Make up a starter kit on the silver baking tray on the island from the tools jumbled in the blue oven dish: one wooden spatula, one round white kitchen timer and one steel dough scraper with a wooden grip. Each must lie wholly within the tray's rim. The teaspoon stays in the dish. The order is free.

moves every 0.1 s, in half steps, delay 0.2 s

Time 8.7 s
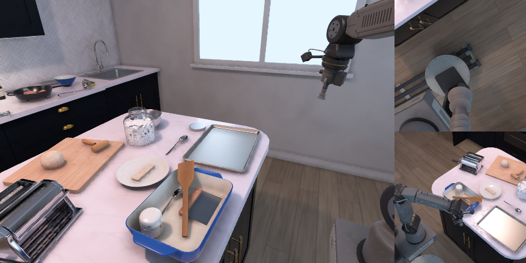C526 R599556428492599511570498572040e611498336

hold
R489502500501500501500
R470506503502498504500
R456508503506492511500
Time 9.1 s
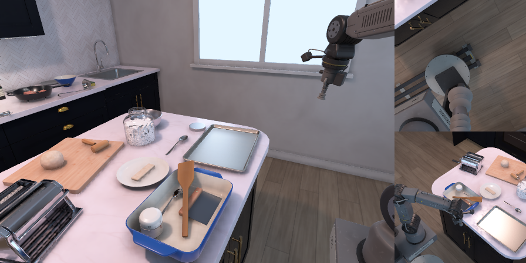C526 R599556429492599511570498572040e611498336

R448510504512486519500
R448510504517484526500
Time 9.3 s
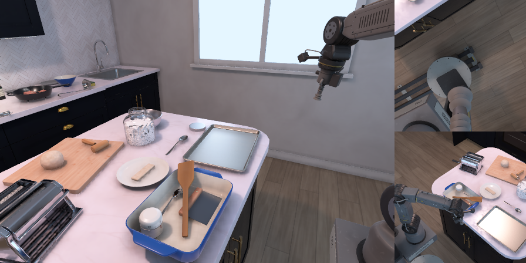C526 R595557429489599512569498573040e611498337

R451510504518484528500
R453510503521484527500
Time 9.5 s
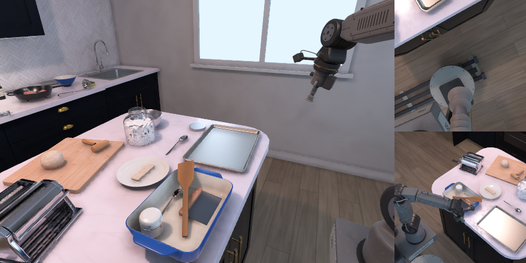C526 R589558429480597517564500577040e611498336

R456508503521484527500
R458508502521484527500
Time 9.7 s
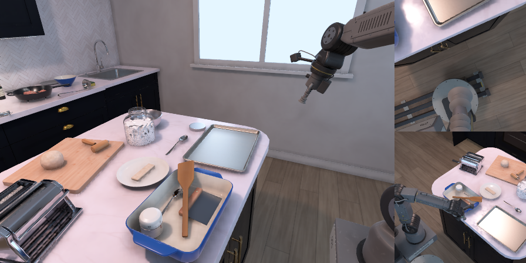C526 R582559430466591523558501581040e612498333

R458510502522484526500
R458510502524486524500
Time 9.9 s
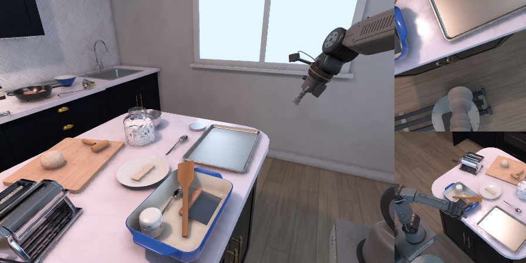C526 R579560430458587526554500584040e612498333

R456510500524486524500
R453512501525486526500
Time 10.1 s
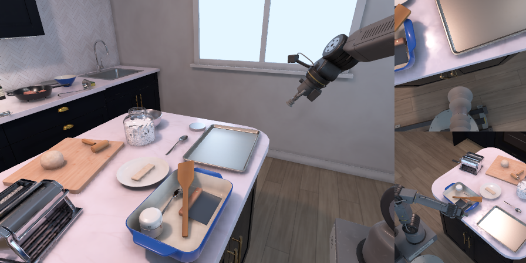C526 R574561430449580531549498587040e612498332

R448514501525486526500
R435520500521490519500
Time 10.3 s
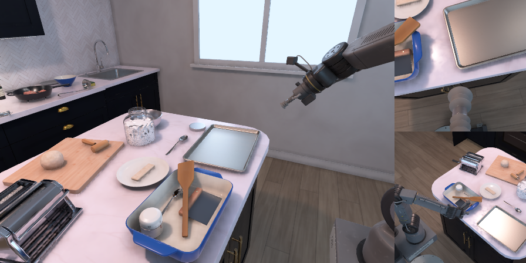C526 R569562430440572535545494589040e613498332

R419526499515494511500
R408532497511494500500
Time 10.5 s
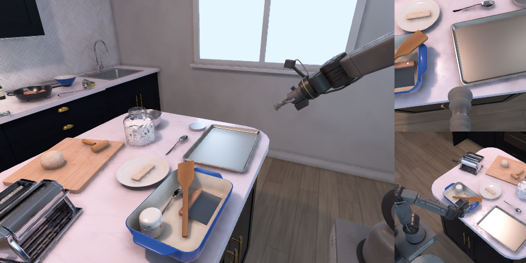C526 R563564430432563538541490591040e613498333

R403536493509490487500
R409538490508486477500
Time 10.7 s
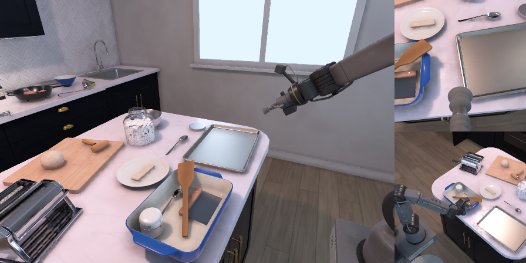C526 R554567430430559539540487591040e612498335

R419536488509484473500
R427534488509484470500
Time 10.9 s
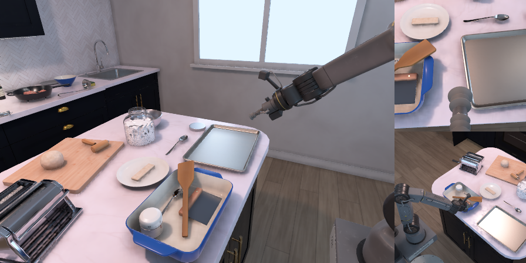C526 R543571429432563538534481592040e609498339

R433534487507482469500
R437536486506480470500
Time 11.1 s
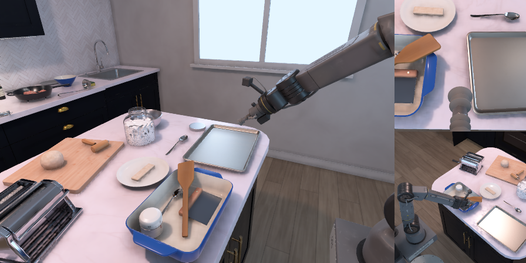C526 R534575428437569536526475593040e605498343

R438540484506480470500
R438542481506478470500
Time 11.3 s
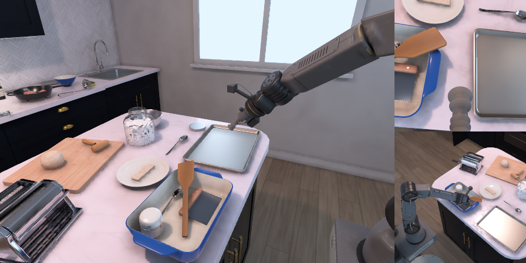C526 R527579426443575534516470594040e601499347

R440542480504478472500
R443544480504478472500
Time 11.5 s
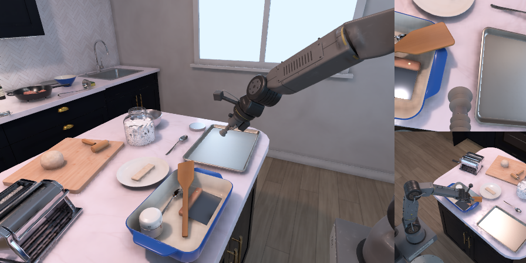C526 R520584424449580531505467594040e596500350

R445546477502476472500
R445548474502476472500
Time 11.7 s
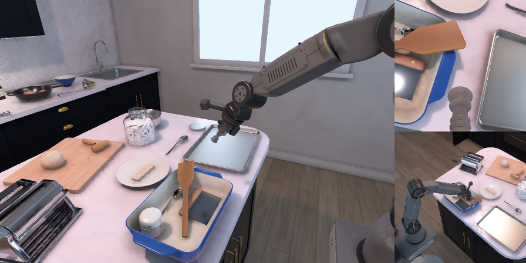C526 R514589422456585528493465594040e590502353

R445552471500476473500
R445558468500478476500
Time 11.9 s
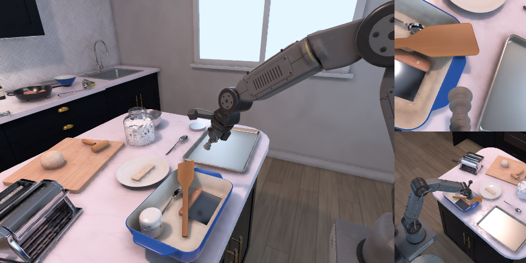C526 R508594419463589525481466592040e583505355

R445564466499482480500
R452556467498488487500
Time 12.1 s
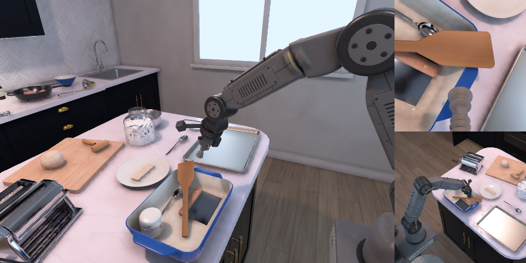C526 R502600416470593522469469590040e576508357

R465542476500494494500
R481524485
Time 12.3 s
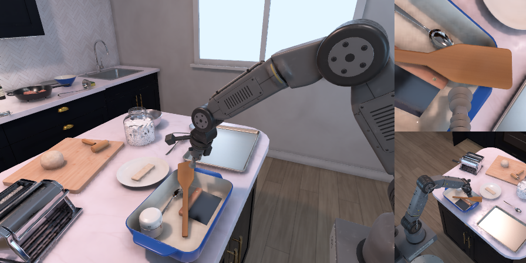C526 R496607412475595520462471588040e569512358

R493510493
hold
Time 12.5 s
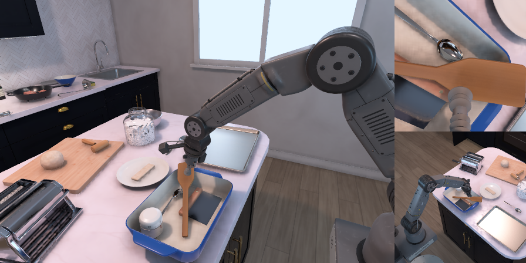C526 R492611410477595520460472587040e564515358

hold
R500500500499500499500
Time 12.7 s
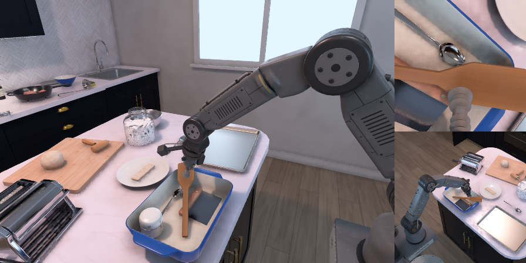C526 R492611409476595520460472587040e563516358

R499506504500500492500
R496514507499500483500
